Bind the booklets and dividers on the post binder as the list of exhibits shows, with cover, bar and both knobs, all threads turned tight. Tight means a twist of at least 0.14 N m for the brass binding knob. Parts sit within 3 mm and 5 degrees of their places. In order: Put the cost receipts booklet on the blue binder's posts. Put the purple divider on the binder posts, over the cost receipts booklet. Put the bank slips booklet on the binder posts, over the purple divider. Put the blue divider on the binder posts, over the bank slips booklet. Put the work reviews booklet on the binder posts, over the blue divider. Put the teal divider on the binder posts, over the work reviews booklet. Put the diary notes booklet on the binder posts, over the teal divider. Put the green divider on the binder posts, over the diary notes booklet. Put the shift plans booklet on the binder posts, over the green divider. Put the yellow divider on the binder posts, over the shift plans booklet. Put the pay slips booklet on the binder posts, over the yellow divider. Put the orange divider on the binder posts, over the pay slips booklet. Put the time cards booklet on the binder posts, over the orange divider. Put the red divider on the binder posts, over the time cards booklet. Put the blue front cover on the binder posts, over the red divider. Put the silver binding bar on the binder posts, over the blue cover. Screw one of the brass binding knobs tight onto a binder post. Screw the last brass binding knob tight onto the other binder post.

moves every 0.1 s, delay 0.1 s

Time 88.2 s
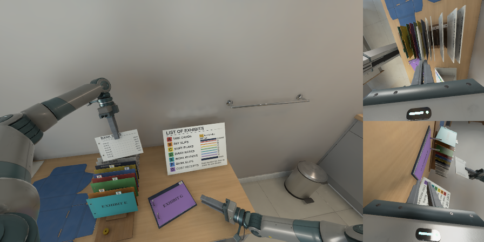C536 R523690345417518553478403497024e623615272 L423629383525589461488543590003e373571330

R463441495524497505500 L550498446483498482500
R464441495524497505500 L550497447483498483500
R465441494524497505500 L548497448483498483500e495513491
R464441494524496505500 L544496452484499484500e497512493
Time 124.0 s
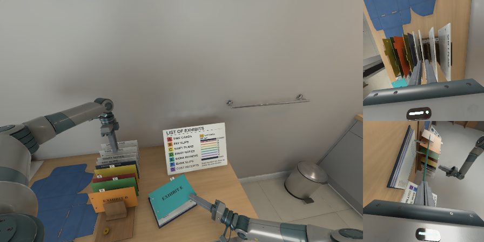C536 R511686344415506553490401494001e616621273 L406655392504598480483521596013e372577327

R500503498501500500500 L501514495
R500507497 L502522493
R500510498501500499500 L502524493
R500515498502501497500 L502524493
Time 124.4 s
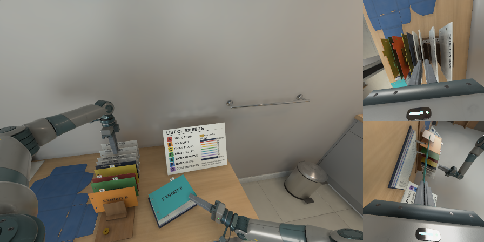C536 R511688344415506553490401494001e615623273 L407660391503598479483521596013e372579326

R499518498502501496500 L502522494
R499519498503500495500 L501520494
R499516498502500495500 L501517495
R500510499502500497500 L501511495
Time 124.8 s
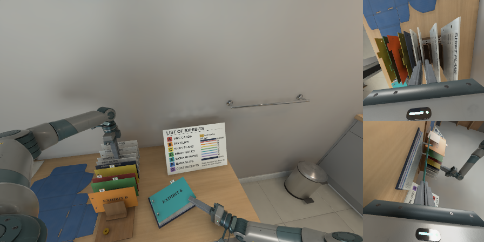C536 R510695344416509553484402491001e612625272 L407669389503598479483521596013e372582326

L501505497
hold
R501499498500500500512 L500498499500500500487
hold
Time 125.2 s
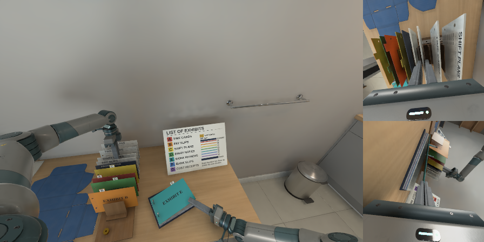C536 R510696344416509553483402490003e611626272 L407670388504598480483521596013e372582326

L501498499
hold
L501497499
R503502499497500500500 L500488500
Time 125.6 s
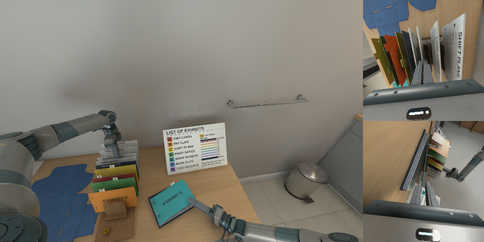C536 R510696344416509553483402490013e611626272 L407670388504598479483521596003e373582326

R505505500493501499500 L500475503
R508507501490501499500 L499458506e500484506
R510508500488501499500 L499445509
R511509500487501499500 L499437510
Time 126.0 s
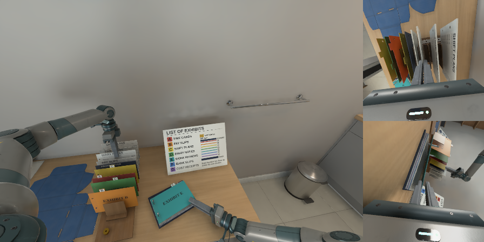C536 R513698344417516553482402500013e613624273 L407659391504598480483521596003e372578326

R514509500488501499500 L499434511
R524507502491501499500e507485509 L502433508499500499500
R537502503496501499511e512483507 L507436503497500497500
R542494503501500500500 L521452487493499493500
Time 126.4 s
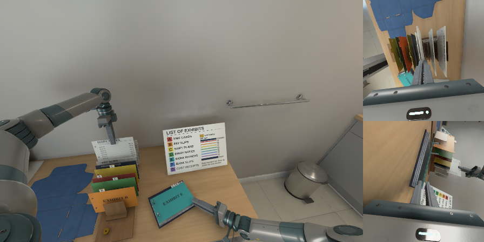C536 R520701345417522552481403512022e616619275 L407637394505598479483522596003e372571328

R537485503506500501500 L535471470488499488500
R513469500512499502500 L544487458485499485500
R487455498518498502500 L547494453484498483500
R469446495521497502500 L547496452483498483500e499508497
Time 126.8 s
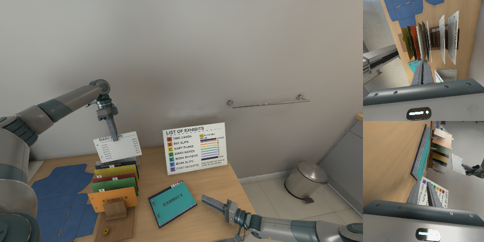C536 R526693346417515553482402500024e621616273 L419629383520592465487538592003e371571328

R463443495523497503500 L547497452483498482500
R463442495523497503500 L548497453483498482500
R464443494523497504500 L549497453483498482500
R464443494523497504500 L548496454484498483500
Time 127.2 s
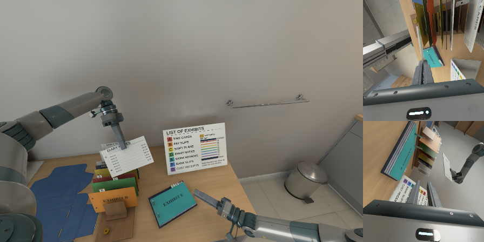C536 R514674345415499552485405474024e622617271 L436629367538577449495557582003e370575326

R464443493523497504500 L544496457485498484500
R464442493523498504500e489504508 L536496465488499487500
R464443493523498503500 L526497474490499490500
R464445493522498503500 L516498485
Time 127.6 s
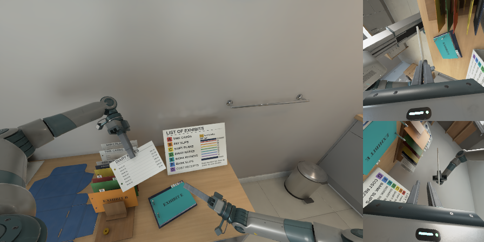C536 R501654343414482547490415449024e619619273 L449627355550562439504569573003e370579324

R467448493521497503500 L508499492
R474458494517498503500
R481468494513498502500
R490482496
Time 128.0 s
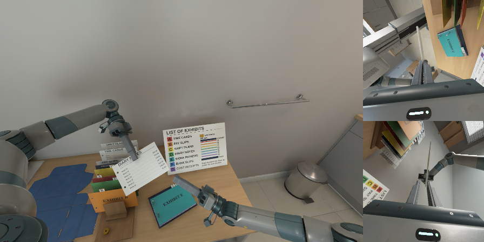C536 R490638341413469539494428430024e615620276 L451627354552559438505570571003e370580324

hold
hold
hold
hold
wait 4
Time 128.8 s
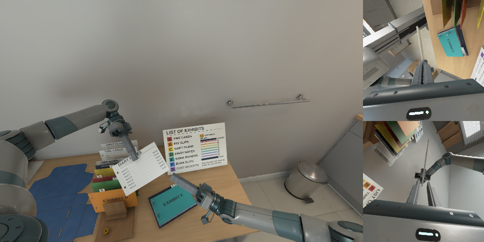C536 R490637341413469538494429430024e614619277 L450627354552559438505570571003e370580324

R493498502501500501500
R486496506
R478494509
R476492510 L500499499
R477491509500500501500
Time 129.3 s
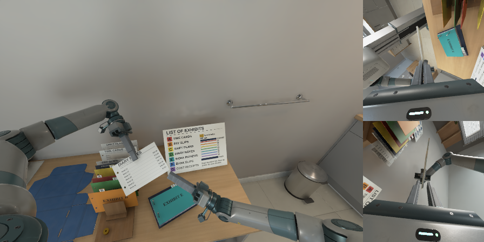C536 R485636343413468538495430429024e608621280 L450628354552559438505570571003e370580324

R481492507
R489494504
hold
hold
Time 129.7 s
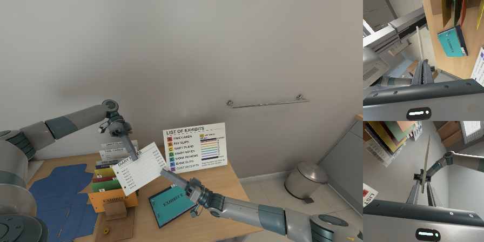C536 R478634346414467538496430429024e605622282 L451628354552559438505570571003e370580324

R501499498500501500476 L501499498
hold
hold
L500498498500500499500
